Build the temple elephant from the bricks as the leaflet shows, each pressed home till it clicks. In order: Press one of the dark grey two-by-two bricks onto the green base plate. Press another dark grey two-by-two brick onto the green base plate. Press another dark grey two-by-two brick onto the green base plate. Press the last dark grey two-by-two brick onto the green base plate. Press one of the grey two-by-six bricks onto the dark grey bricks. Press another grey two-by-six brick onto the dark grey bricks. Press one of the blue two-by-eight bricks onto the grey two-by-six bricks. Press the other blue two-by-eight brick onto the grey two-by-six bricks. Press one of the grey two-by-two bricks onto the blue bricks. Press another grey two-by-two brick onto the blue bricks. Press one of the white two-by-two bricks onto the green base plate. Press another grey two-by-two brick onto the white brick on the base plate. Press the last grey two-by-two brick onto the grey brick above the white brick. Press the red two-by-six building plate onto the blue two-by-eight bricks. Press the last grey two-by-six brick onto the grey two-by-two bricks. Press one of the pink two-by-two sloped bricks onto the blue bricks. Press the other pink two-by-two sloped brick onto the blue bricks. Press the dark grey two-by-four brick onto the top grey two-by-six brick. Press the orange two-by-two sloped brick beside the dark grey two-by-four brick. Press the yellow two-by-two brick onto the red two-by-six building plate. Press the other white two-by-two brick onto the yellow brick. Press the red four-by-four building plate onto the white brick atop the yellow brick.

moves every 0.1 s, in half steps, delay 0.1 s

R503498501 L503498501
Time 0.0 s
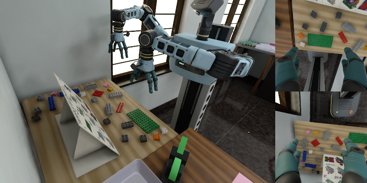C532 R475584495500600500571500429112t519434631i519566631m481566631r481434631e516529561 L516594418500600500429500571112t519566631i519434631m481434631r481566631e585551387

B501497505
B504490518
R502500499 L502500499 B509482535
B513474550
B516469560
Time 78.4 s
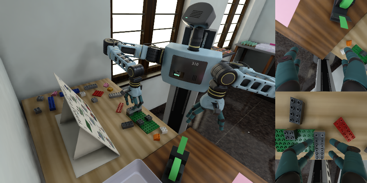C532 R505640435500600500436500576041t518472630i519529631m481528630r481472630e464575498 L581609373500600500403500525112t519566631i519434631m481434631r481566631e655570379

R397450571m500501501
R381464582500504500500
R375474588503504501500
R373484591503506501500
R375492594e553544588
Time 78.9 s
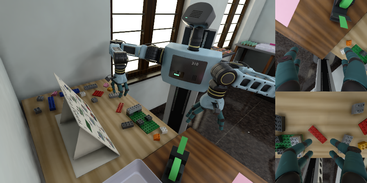C532 R481629452501600499438501578044t518470631i519530631m481530631r481470631e470583525 L581609373500600501403500525112t519566631i519434631m481434631r481566631e655570379

R375498596501506502500e553540575
R378504599e551534561
R379512601503506501500e544512553
R381516603503506503500e535504539
R385522606
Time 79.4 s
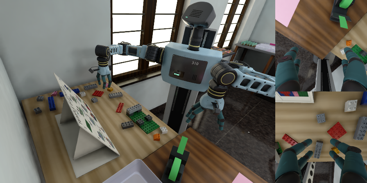C532 R454630473502600499441502581044t518470631i519530631m481530631r481470631e482590541 L580609373500600501403500525112t519566631i519434631m481434631r481566631e655570379

R387526605501504504500
R390530602501504504500
R398534595e506498506
R421538575e499506498
R445542553503502501500e499504498
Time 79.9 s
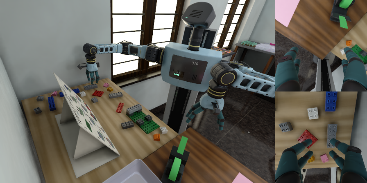C532 R430636495501600499444501583044t518470631i519530631m481530631r481470631e486590546 L580609373500600500403500525112t519566631i519434631m481434631r481566631e655570379

R472538530e499504498
R490532514
R499518504
hold
hold
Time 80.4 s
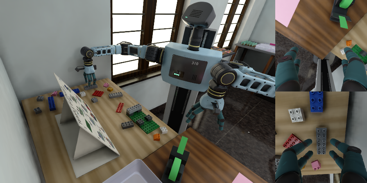C532 R425643500501600500444500583044t518470631i519530631m481530631r481470631e486591546 L580609373500600500403500525112t519566631i519434631m481434631r481566631e655570379

hold
hold
R500512500499500503500t500502500i500497500m500496499r500504499
R500526500t500507499i500490499m500488498r500511498
R503536501t500503500i500496500m500495499r500504499
R503536501t500499501i500501501m500502501r500498501
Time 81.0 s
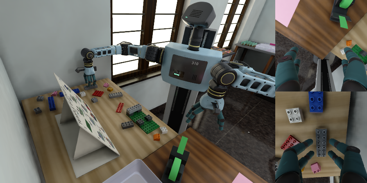C532 R425646500500600500444500583039t518472631i519528630m481527631r481473630e486591546 L580609373500600500403500525112t519566631i519434631m481434631r481566631e655570379

R503530501i500504501m500505501
R502520499
R503510501m500502500
hold
R503500501
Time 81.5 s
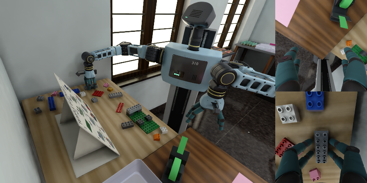C532 R425652500500600500444500583041t518471632i519528631m481528631r481472631e486591546 L580609373500600500403500525112t519566631i519434631m481434631r481566631e655570379

hold
hold
Rt500512500i500489500m500489500r500511500
Rt500507498i500490498m500490498r500510498
Rt500504500i500496500m500496500r500504500
Rt500504499i500495499m500496499r500505499
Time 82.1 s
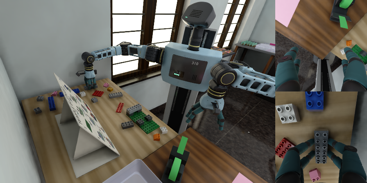C532 R425652500500600500444500583029t518478631i519523631m481522631r481478631e486591546 L580609373500600500403500525112t519566631i519434631m481434631r481566631e655570379

Rt500515496i500481494m500481494r500519494
Rt500523490i500468485m500468485r500533484
Rt500526488i500463480m500463480r500537480
Ri500463480
Ri500462479r500535481
hold
Rt500524489
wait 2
R503480501
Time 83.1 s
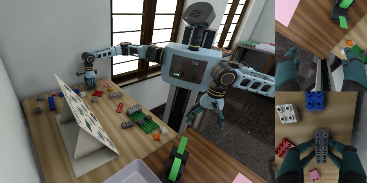C532 R425652500500600500444500583025t518481630i519522631m481521631r481480631e486591546 L580609373500600500403500525112t519566631i519434631m481434631r481566631e655570379

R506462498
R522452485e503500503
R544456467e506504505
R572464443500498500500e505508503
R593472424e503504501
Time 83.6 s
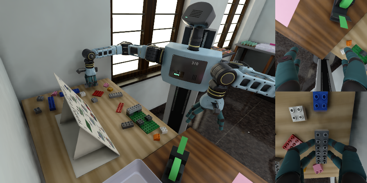C532 R428645497499600500444500583025t518481630i519522631m481521631r481480631e487591547 L580609373500600500403500525112t519566631i519434631m481434631r481566631e655570379

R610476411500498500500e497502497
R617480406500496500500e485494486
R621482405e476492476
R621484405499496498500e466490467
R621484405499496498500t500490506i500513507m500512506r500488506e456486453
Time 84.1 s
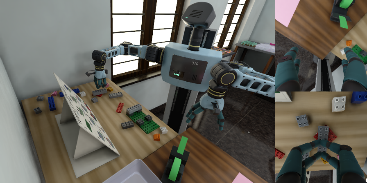C532 R450640478498600500442499582000t518493626i519504624m481505625r481495625e486591546 L581609373500600500403500525112t519566631i519434631m481434631r481566631e655570379

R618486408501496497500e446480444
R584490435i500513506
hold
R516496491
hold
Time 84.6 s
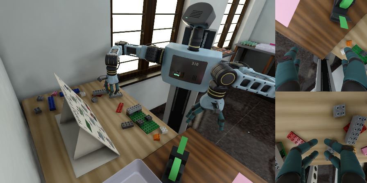C532 R470638461498600502441498580016t518484631i519516631m481516631r481484631e477588537 L581609373500600500403500525112t519566631i519434631m481434631r481566631e655570379

hold
R487500512500502500500t501498500i500502500m500502500r500498500
R470504524500506500500t501486500i500513500m500514500r500486500
R443508545500510500500i500513500
R423510560498516501500
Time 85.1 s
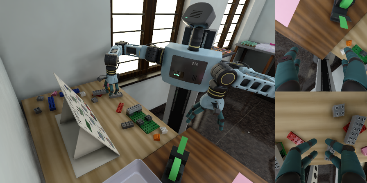C532 R468638463499600501442499581024t519480632i519520631m481520631r481480631e478588538 L581609373500600501403500525112t519566631i519434631m481434631r481566631e655570379

R409510571498520501500e535518537
R409510571498522501500
R424510560500516500500
R443508545500510500500
R467504527501506502500
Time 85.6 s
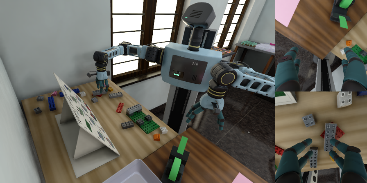C532 R450640476500600500453500588044t519470632i519530631m481531631r481470631e485590545 L580609373500600500403500525112t519566631i519434631m481434631r481566631e655570379

hold
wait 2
R503498501500500500500
hold
hold
R504510499t500502500i500499500m500499500r500501500
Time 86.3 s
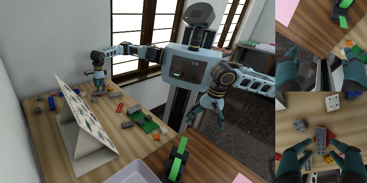C532 R446641480500600500455500589044t519470632i519530631m481531631r481470631e485590546 L580609373500600500403500525112t519566631i519434631m481434631r481566631e655570379

R504524499t500505499i500493499m500493499r500507499
R504534499t500501500i500499500m500499500r500501500
R502536499m500499500r500501500e499506498
R503528501i500502500
R501520502i500501500r500499500
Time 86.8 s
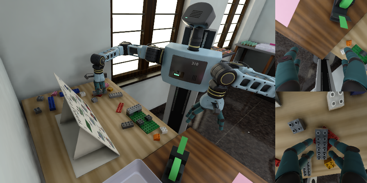C532 R446647480500600500455500589040t519472631i519528631m481528631r481472631e485590545 L580609373500600500403500525112t519566631i519434631m481434631r481566631e655570379

hold
hold
hold
hold
Rt500512499i500489500m500489500r500511500
Rt500507498i500491498m500491498r500509498
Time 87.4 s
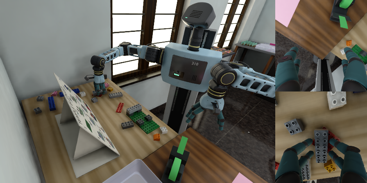C532 R446649480500600500455500589041t519471632i519529631m481528631r481472631e485591546 L580609373500600500403500525112t519566631i519434631m481434631r481566631e655570379

Rt500504500i500497500m500497500r500503500
Rt500503499i500496499m500496499r500504499
Rt500513496i500482494m500482494r500518494
Rt500522491i500468486m500468486r500532486
Rt500525489i500464481m500464481r500536481
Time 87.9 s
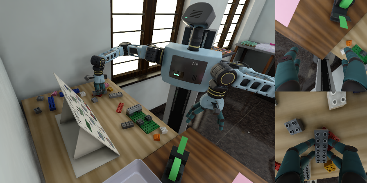C532 R446649480500600500455500589026t519479630i519522630m481521631r481479630e485591546 L580609373500600500403500525112t519566631i519434631m481434631r481566631e655570379

Ri500464481
Rt499523490
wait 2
R503480501
R506462498
R514450485
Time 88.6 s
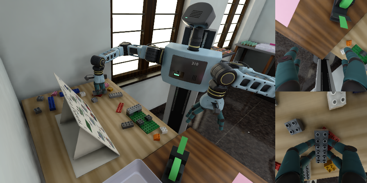C532 R446649480500600500455500589025t518480630i519521630m481521630r481480630e486591546 L580609373500600500403500525112t519566631i519434631m481434631r481566631e655570379

R528452468
R550458438e469492468
R570466415e458490453
R585472397500498500500e447480439
R596478392499494498500e443470426
